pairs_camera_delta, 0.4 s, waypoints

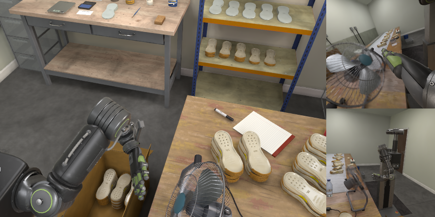R -23 238 978, 86 51 8, -33 66 -67, 26, tips 53 94 69, 28 133 86, 5 140 91, -18 130 90, -41 113 77. Camera 1110, 0 -72 -70

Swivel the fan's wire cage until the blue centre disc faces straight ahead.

position x=+25 y=+12 z=+1 rotation rx=-9.7 ry=-11.7 rz=-8.1 thumb thumb_x=+0 thumb_y=+0 thumb_z=+1 index index_x=+0 index_y=+0 index_z=-1 middle middle_x=+0 middle_y=-1 middle_z=+1 ring ring_x=+0 ring_y=-1 ring_z=+0 little little_x=+0 little_y=-1 little_z=+0
